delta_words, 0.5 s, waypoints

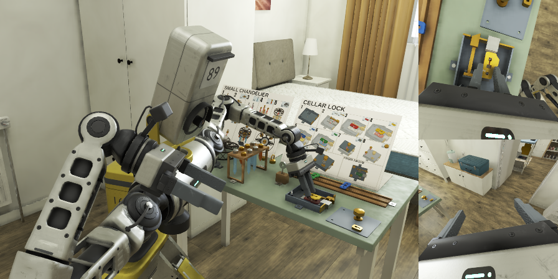R 11 281 514, 89 42 -17, -8 -22 -97, 110. L 357 611 1137, 34 89 -30, -66 0 -75, 23. Base. Camera 652, 0 34 94, 100 0 0

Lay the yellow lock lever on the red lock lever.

L down 11 close 8
